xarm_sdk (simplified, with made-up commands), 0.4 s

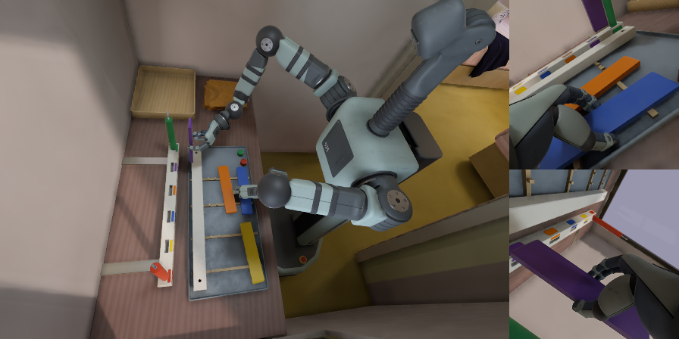R 579 -170 976, 93 -1 -37, 1 100 0, 39, tips 14 12 104, 20 64 105, 6 64 105, -9 36 47. L 364 -41 805, 2 -37 -93, -100 -3 -1, 43, tips 13 -9 105, 20 -65 105, 5 -64 105, -9 -34 55. Base. Camera 546 391 1727, -22 -49 -84, -98 11 19
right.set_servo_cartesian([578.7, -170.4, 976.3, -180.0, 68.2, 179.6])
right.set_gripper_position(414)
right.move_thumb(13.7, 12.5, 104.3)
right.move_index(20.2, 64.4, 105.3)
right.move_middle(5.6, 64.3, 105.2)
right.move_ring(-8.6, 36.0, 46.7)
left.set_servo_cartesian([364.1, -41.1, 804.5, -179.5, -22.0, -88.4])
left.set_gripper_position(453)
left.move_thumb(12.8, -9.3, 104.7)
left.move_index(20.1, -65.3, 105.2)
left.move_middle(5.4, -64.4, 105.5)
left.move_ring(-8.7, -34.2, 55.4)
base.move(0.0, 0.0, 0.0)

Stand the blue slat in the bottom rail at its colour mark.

right.set_servo_cartesian([648.5, -148.4, 967.1, -180.2, 68.1, 178.5])
right.set_gripper_position(259)
right.move_thumb(14.8, 40.4, 97.4)
right.move_index(18.8, 49.8, 102.4)
right.move_middle(4.5, 49.9, 101.1)
right.move_ring(-8.6, 36.0, 46.6)
left.set_servo_cartesian([368.3, -41.0, 821.4, -179.5, -22.0, -88.4])
left.set_gripper_position(264)
left.move_thumb(14.9, -40.4, 97.4)
left.move_index(18.8, -50.0, 102.2)
left.move_middle(4.3, -50.1, 101.1)
left.move_ring(-8.7, -34.3, 52.0)
